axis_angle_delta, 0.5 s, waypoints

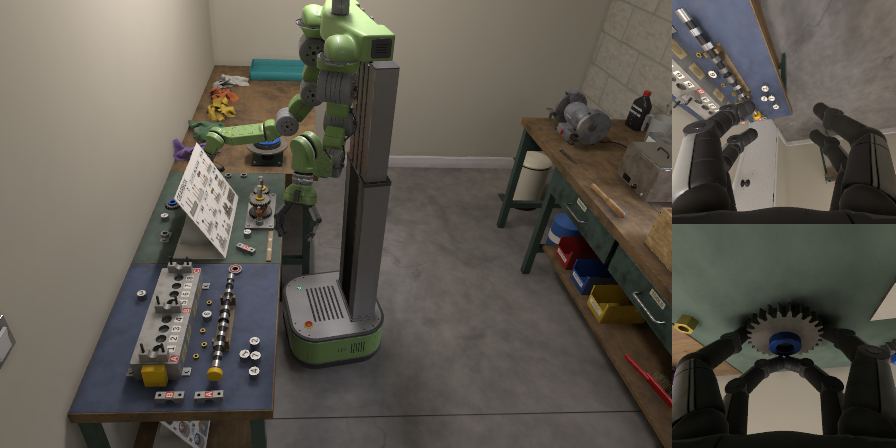R 589 -295 825, 45 -14 -88, 31 95 1, 75, tips 19 -45 146, 18 47 146, -18 4 139, -18 -5 140. L 280 569 1130, 18 34 -93, -88 47 0, 64, tips 18 40 146, 18 -40 147, -18 -40 146, -18 40 147. Base. Camera 482 1741 2023, -22 -78 -58, -97 23 5

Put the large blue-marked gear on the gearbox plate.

right position: 0.1 0.0 1.0; rotation: -1.00 0.05 0.05 0.4; gripper: 6.0; thumb: 0.0 4.5 -1.4; index: 0.0 -6.4 -2.7; middle: 0.0 -3.0 -2.2; ring: 0.0 3.1 -2.2
left position: 0.0 0.0 0.0; gripper: 6.4; thumb: 0.0 0.0 0.0; index: 0.0 0.0 0.0; middle: 0.0 0.0 0.0; ring: 0.0 0.0 0.0
base: 0.0 0.0 0.0
